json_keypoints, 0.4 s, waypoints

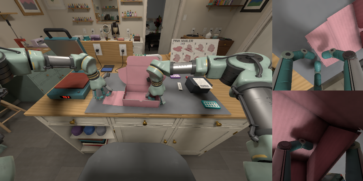R 517 -127 874, 10 -17 -98, -6 -98 16, 34, tips 0 -21 128, 23 14 132, -23 14 133. L 535 217 884, -1 -17 -99, -5 -98 17, 21, tips 0 20 131, 15 -8 130, -15 -9 130. Base. Head 1 41. Camera 107 1 1311, 75 1 -66, 2 -100 0
{"right": {"points": [504.0, -106.8, 991.9, 518.3, -100.6, 869.8, 514.9, -154.1, 878.8], "thumb": [0.0, -21.0, 127.9], "index": [23.1, 14.2, 132.4], "middle": [-23.4, 14.1, 132.6]}, "left": {"points": [535.7, 237.5, 1001.8, 533.9, 197.0, 887.0, 536.1, 237.3, 880.1], "thumb": [0.0, 20.4, 131.1], "index": [15.1, -8.4, 130.5], "middle": [-15.4, -8.7, 130.2]}, "base": [0.0, 0.0, 0.000], "head": [0.018, 0.714]}

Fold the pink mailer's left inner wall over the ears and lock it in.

{"right": {"points": [503.9, -104.0, 980.9, 517.2, -99.3, 858.1, 513.7, -156.6, 869.5], "thumb": [0.0, -27.6, 132.9], "index": [23.6, 13.5, 132.2], "middle": [-24.0, 13.3, 132.5]}, "left": {"points": [536.8, 232.7, 989.0, 535.2, 192.6, 873.6, 537.7, 238.5, 866.9], "thumb": [0.0, 21.4, 132.2], "index": [18.2, -10.9, 132.5], "middle": [-18.5, -10.5, 132.2]}, "base": [0.0, -0.1, -0.001], "head": [0.029, 0.713]}
